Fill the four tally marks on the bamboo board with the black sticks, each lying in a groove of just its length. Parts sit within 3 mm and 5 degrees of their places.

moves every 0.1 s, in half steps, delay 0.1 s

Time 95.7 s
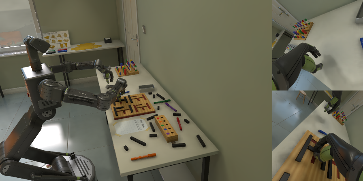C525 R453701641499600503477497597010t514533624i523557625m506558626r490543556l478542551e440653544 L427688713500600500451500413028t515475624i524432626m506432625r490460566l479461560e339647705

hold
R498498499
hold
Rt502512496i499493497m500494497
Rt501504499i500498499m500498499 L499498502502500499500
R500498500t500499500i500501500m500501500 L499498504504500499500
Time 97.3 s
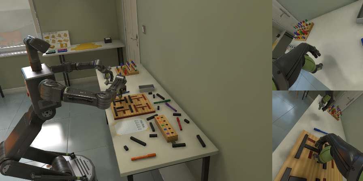C525 R457693636500600501493499600027t515526624i523568625m506567625r490541563l478540557e442648539 L427688713500600501451501413028t515475624i524432626m506432625r490460566l479461560e339647705

R532480450500536500500r500500502
R534484449500536500500
R534488449500538500500m501500500l501500501e496482455
R534492449500538500500e495484458
R536494447500536500500l501499501
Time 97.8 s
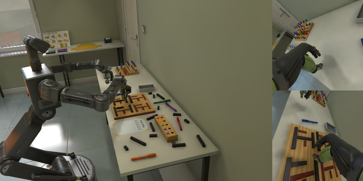C525 R466688623500600501528499596027t515526624i523568625m506567625r490540566l478540559e441645525 L427688713500600501451501413028t515475624i524432626m506432625r490460566l479461560e339647705

R534498448500536500500
R534498449500536500500
R534498449500536500500
R531498454500532500500
R525498462500526500500
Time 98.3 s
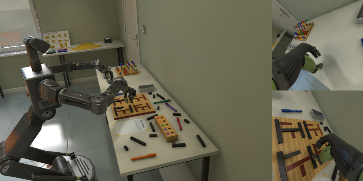C525 R477688609501600502559498581027t515526624i523568625m507567625r490540566l479539560e439643515 L427688713500600501451501413028t515475624i524432626m506432625r490460566l479461560e339647705

R519498470500518500500
R513498478498510501500
R507498488
R501498496499502498500
hold
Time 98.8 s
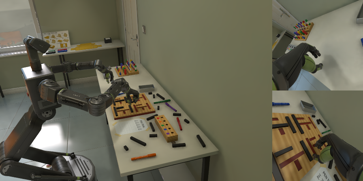C525 R482688601500600501570499571027t515526624i523568625m507567625r490540566l479539560e437643511 L427688713500600501451501413028t515475624i524432626m506432625r490460566l479461560e339647705

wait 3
L498498501
R499496502
hold
hold
L498498501
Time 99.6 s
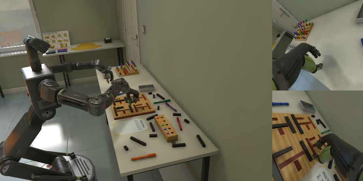C525 R482688602501600501571498571027t515526624i523568625m507567625r490540566l479539560e437643512 L427688713500600501451501413028t515475624i524432626m506432625r490460566l479461560e339647705

hold
B502501497
B507502488
L498500501 B515505474
L501502502 B523507461
L503502503500500500500 B530509449
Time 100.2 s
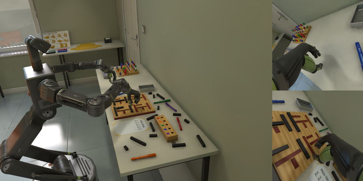C525 R485688596502600501575498567027t515526624i523568625m507567625r490540566l479539560e437643510 L436687711501600502447502415028t515475624i524432626m506432625r490460566l479461560e346647707

B536511440
B541512433
B543512428
B544512426
B544512426
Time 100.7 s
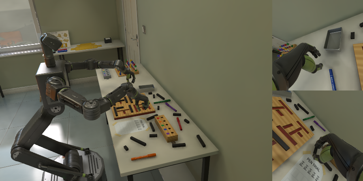C525 R500688574502600501588498547027t515526624i523568625m507567625r490540566l479539560e432643501 L481688696501600501428501431028t515475624i524432626m506432625r490460566l479461560e389647714

B542511429
B539511434
B534510442
L496496499 B528508452
B521506464
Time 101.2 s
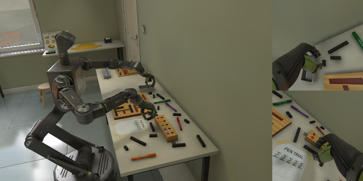C525 R509688546502600500597498523027t515526624i523568625m507567625r490540566l479539560e424643493 L520688670501600501413501451028t515475624i524432626m506432625r490460566l479461560e437647710

B514505476
hold
hold
hold
hold
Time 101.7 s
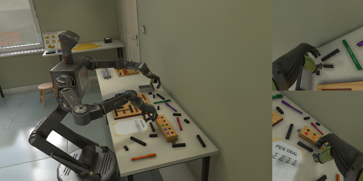C525 R509688540502600500598498518027t515526624i523568625m507567625r490540566l479539560e421643490 L528688663501600501410502456028t515475624i524432626m506432625r490460566l479461560e451647706

hold
hold
hold
hold
hold
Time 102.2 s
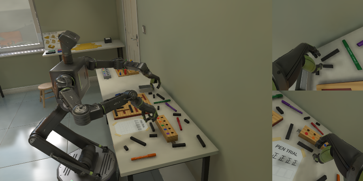C525 R510688540502600500598498518027t515526624i523568625m507567625r490540566l479539560e422643491 L528688663501600501410502456028t515475624i524432626m506432625r490460566l479461560e451647706

hold
R497508503 L496506501
R497520503 L495514503
R495524503 L493518504
R497518503 L493514504
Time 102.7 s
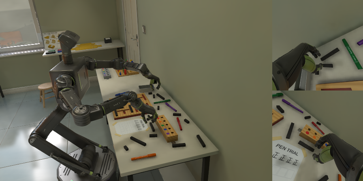C525 R509691540502600500598498518027t515526624i523568625m507567625r490540566l479539560e422644491 L527690663501600501410502456028t515475624i524432626m506432625r490460566l479461560e450648706

R497510503 L494506502
L498500501
hold
hold
R502498508499504496500t500504500i500495500m500495500
R504498515499510490500
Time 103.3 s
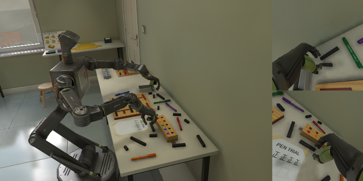C525 R509693540502600500598498518027t515526624i523568625m507567625r490540566l479539560e421645491 L527692663501600501410502456028t515475624i524432626m506432625r490460566l479461560e450649707

R505502519501514487500t500504500i500495500m500495500
R505504519501514487500t500504500i500495500m500495500
R505504519501512487500i500495500m500495500
R508504521501512487500t500503500i500495500m500494500
R508504521501514489500t500504500i500495500m500494500
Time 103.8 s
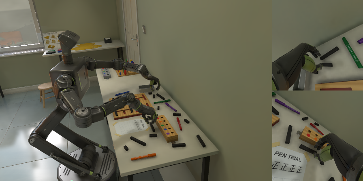C525 R511694545512599500599488507013t515532624i524560625m507560626r490540566l479539560e422648493 L527692663501600501410502456028t515475624i524432626m506432625r490460566l479461560e450649707

R505506519501512489500t500504500i500495500m500494500
R501520512500508492500t500504500i500495500m500494500
R499534502t500504500i500494500
R498534499500500500500t500504500
R498526501t500504500
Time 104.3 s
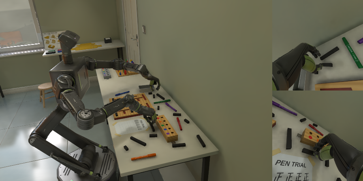C525 R513699549520598499598480498000t515537624i524553626m507551626r490540566l479539560e424653495 L527692663501600501410502456028t515475624i524432626m506432625r490460566l479461560e450649707

R498514501t500504500
Rt500502499i500498499m499499499
Rt501509497i499496498m499496498r500500498l500500499
Rt502515494i498493497m499493496r500500497l500500497
R498504499t502517494i498493497m499492496l501500497
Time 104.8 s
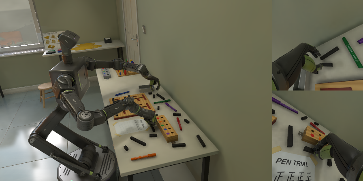C525 R513702549520598499598480498000t515540624i524549625m506550625r490540566l479539559e423655496 L527692663501600501410502456028t515475624i524432626m506432625r490460566l479461560e450649707

R490504494i497491497m499491497r500500497
R480504489r500500497l501501497e489492489
R477504485i498493497m500494497
R477506485t502513495m501496497r500500497l500500498
R477502485t502512495i499495497r500501497l500500498
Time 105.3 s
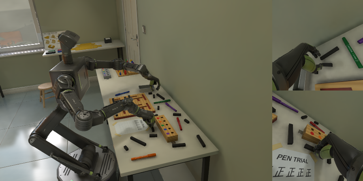C525 R510702547520598499598480498000t515542624i523548625m505547625r490540561l479540555e421654494 L527692663501600501410502456028t515475624i524432626m506432625r490460566l479461560e450649707

R478500487t502510496i499497498m500497498l500501498
R485494492
R493486496i499500500r500501499l500501500
R498476499t501505498i500505501m500502499r500500501l500500501
R498472499t501493500i501513502m501512501r500498503l501498503
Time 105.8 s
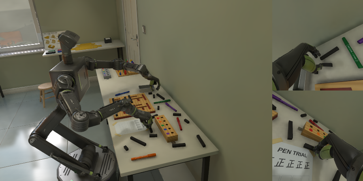C525 R507702544520598499598480498000t515542624i523547625m506548624r490541558l479541553e418652491 L527692663501600501410502456028t515475624i524432626m506432625r490460566l479461560e450649707

R494474491500492506500t500485501i501517501m500515501r500499506l500499505
R489478480499486513500t500485501i502516500m500514501
R487480475500482515500i500512499m500510500l500500503
R487482475498482517500i500506499r500500502
R487482475498482517500t500498500r500500502l500500502
